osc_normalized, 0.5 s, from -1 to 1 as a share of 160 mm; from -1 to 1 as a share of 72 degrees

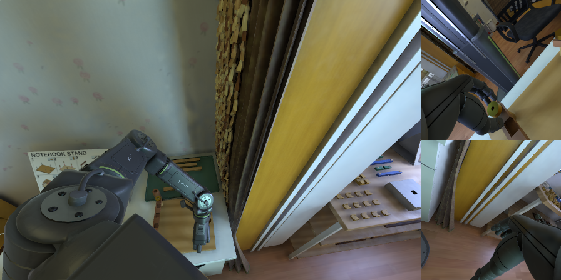R 223 -260 735, -9 -3 -100, 95 29 -10, 81, tips 13 -10 103, 18 89 104, 3 90 105, -11 90 102, -24 88 86. L 248 197 840, 0 0 -100, 85 53 0, 29, tips 12 -18 104, 21 -60 105, 5 -60 105, -8 -35 48, -18 -35 44. Base. Head 35 45. Camera 119 47 1598, 58 41 -70, 58 -81 0

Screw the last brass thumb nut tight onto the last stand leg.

[0.000, 0.002, 0.001, 0.000, 0.000, 0.000, -1.00, 0.000, 0.000, 0.000, 0.000, 0.000, 0.000, 0.000, 0.000, 0.000, 0.000, 0.000, 0.000, 0.000, 0.000, 0.000, -0.006, 0.000, -0.004, 0.001, 0.001, 0.618, 0.20, 0.006, -0.005, 0.000, -0.007, -0.003, 0.000, 0.000, 0.000, 0.000, 0.000, -0.004, 0.020, 0.005, 0.005, 0.014, 0.000, 0.000, 0.000, 0.000, 0.000]
